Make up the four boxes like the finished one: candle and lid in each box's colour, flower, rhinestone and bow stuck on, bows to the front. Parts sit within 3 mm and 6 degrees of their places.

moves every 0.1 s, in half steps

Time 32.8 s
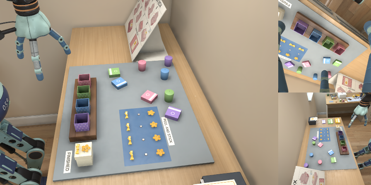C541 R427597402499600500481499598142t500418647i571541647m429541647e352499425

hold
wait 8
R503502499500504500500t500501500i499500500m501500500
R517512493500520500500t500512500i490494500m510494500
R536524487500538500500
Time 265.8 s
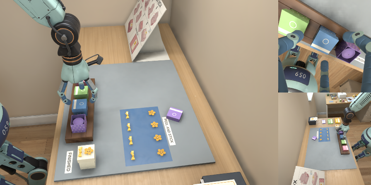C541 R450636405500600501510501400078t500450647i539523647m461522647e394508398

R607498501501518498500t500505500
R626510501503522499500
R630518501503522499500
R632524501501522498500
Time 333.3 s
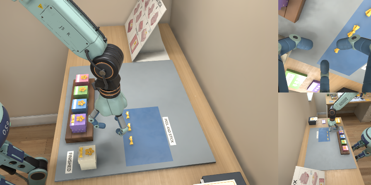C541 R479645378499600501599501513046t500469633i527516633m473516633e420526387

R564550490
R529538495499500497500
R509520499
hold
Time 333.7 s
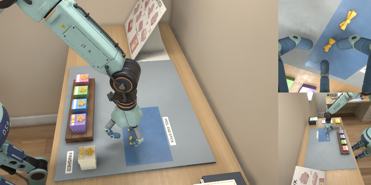C541 R491655376499600500599501513046t500469633i527516633m473516633e427535385

hold
hold
R500512500
R498522499499500497500
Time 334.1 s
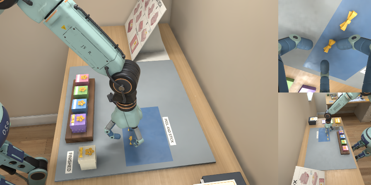C541 R491656376500600500599500513046t500469633i527516633m473516633e428535385

R498526499
R500522500
R500518500
R500512500
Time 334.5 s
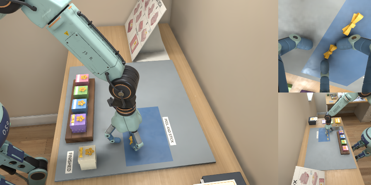C541 R491661376500600500599500513046t500469633i527516633m473516633e429538385

hold
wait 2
Rt500503500i496498500m505497500
hold
Ri496498500
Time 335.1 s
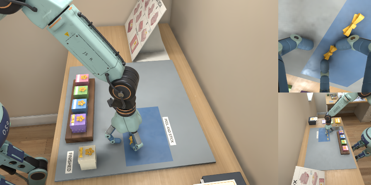C541 R491661376500600500599500513041t500471633i525514633m476514633e430538385

Rt500502500i499500500m501499500
Rt500502499i499499499m502499498
hold
Rt500502500m502499499
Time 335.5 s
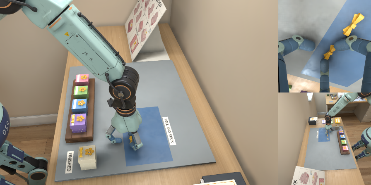C541 R491661376500600500599500513037t500474632i524513632m478513632e430538385

hold
Rt500501500
Ri499500500
hold
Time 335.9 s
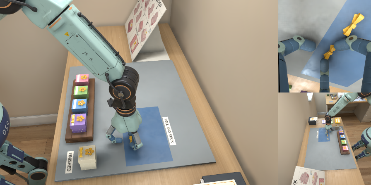C541 R491661376500600500599500513036t500475632i524513632m478513632e430538385

hold
hold
hold
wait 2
R492484504
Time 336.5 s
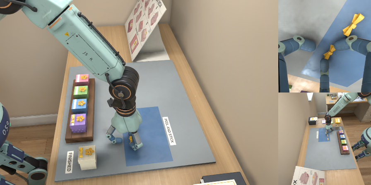C541 R491661376500600500599500513036t500475632i524513632m478513632e430538385

R479466512
R451446528
R422434544500502500500
R405426551
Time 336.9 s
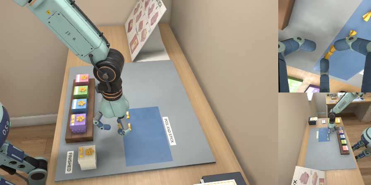C541 R478649383501600499599499512036t500475632i524513632m478513632e420527389

R398426555
R395430556501502503500
R397436557
R397450559
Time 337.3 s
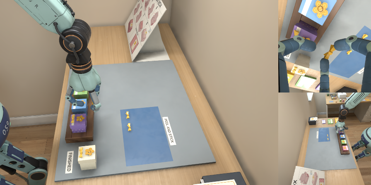C541 R456635395501600499599499511036t500475632i524513632m478513632e399510395

R402470556
R421498543
R444526530
R468546519
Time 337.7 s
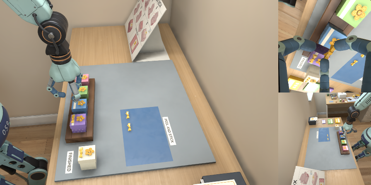C541 R441636403501600499599499511036t500475632i524513632m478513632e387505397

R486552510
R494534504
hold
hold
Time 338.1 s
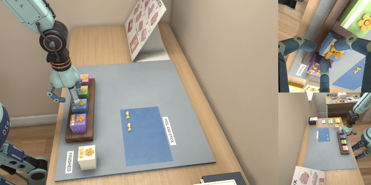C541 R440642404500600500599500511036t500475632i524513632m478513632e392507398

hold
R501500498500502500500
hold
R500500500
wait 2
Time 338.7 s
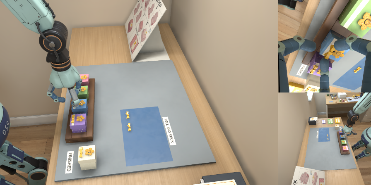C541 R440642404500600500599500510036t500475632i524513632m478513632e392507398

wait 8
R501506498
R501510496502500501500
R501512496
R501512498
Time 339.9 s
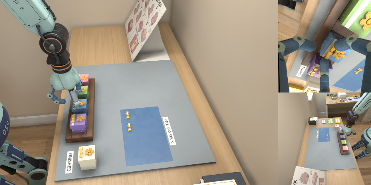C541 R440644404500600500599500511036t500475632i524513632m478513632e394508398

R498510499
R500508500
R500506500
R500504500
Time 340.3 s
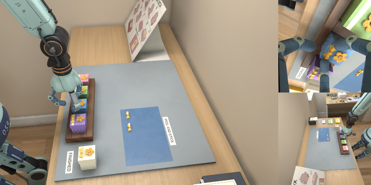C541 R440646403500600500599500511035t500475632i524513632m478512632e396509398

Rt500501500i498499499
hold
R500502500
Ri498500500
hold
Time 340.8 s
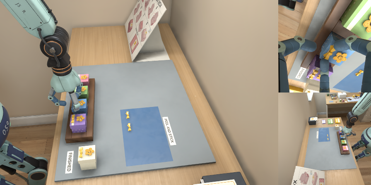C541 R440646403500600500599500511034t500476632i523513632m478512632e396509398

R500502500
R500504500
hold
hold
R500500500
hold
hold
hold
R500500500
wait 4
R500502500t500499500i499500500
R500504500t500497500i501501500m498501500
Rt500494501i503502501m496503501
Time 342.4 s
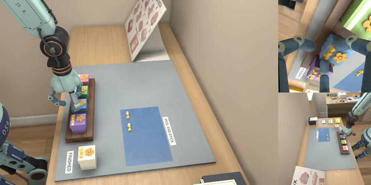C541 R440646404500600500599500511037t500474632i523513632m477513632e396509398

Rt500494501i504503501m495503501
Rm496503501
Ri504503501m496503501
hold
Rm497502501
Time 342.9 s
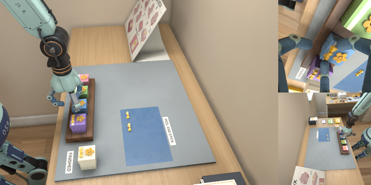C541 R440646403500600500599500510047t500469633i527516632m473516632e396509398

hold
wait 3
R500496500
R500486500m499500502
R500472500i500499501m500499501
